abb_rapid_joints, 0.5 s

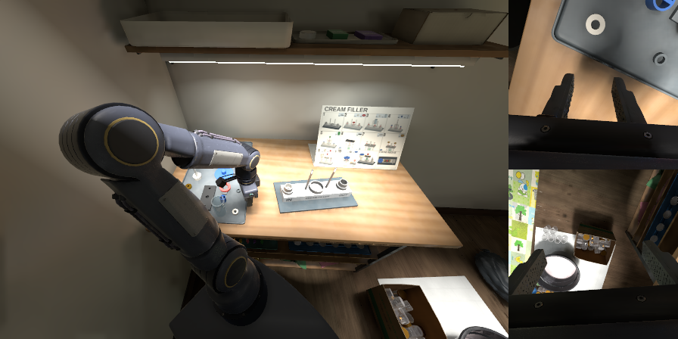R joints -20 -8 -25 101 -24 85 26, 326 -344 242, 0 0 -100, 47 88 0, 110. L joints 7 -4 -11 129 -26 51 -31, 280 324 84, 0 0 -100, 48 88 0, 43. Torso joints 454. Base. Head 43 47. Camera 29 54 647, 50 46 -73, 68 -73 0
T_ROB_R: MoveAbsJ [-20.3,-8.1,-24.7,101.5,-23.6,85.0,25.9], vmax, fine, tool0;
T_ROB_R: g_MoveTo 110.0;
T_ROB_L: MoveAbsJ [7.2,-4.2,-10.8,129.4,-25.8,51.0,-30.8], vmax, fine, tool0;
T_ROB_L: g_MoveTo 42.9;
Set_torso [453.9];
Set_base [0.0,0.0,0.0];
Set_head [42.9,47.2];

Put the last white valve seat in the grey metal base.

T_ROB_R: MoveAbsJ [-20.3,-8.1,-24.6,101.5,-23.6,85.0,26.0], vmax, fine, tool0;
T_ROB_L: MoveAbsJ [12.8,-6.1,-18.7,136.9,-29.6,41.7,-45.5], vmax, fine, tool0;
